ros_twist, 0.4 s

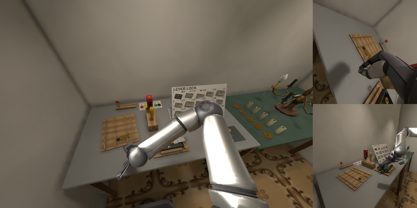R 371 84 921, -1 3 -100, 89 45 0, 0, tips 12 35 104, 15 44 106, 5 37 58, -8 34 51. Base. Camera 132 -16 1503, 72 -13 -68, -17 -98 0

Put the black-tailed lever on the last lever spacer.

twist: {linear: {x: 0.185, y: 0.078, z: -0.042}, angular: {x: -0.15, y: -0.02, z: -0.24}}
gripper: {position: 0.017}
thumb: {thumb_x: 0.000, thumb_y: -0.042, thumb_z: 0.002}
index: {index_x: -0.005, index_y: 0.041, index_z: 0.000}
middle: {middle_x: 0.000, middle_y: 0.000, middle_z: 0.010}
ring: {ring_x: 0.000, ring_y: -0.003, ring_z: 0.010}
cmd_vel: {linear: {x: 0.000, y: 0.000}, angular: {z: 0.000}}
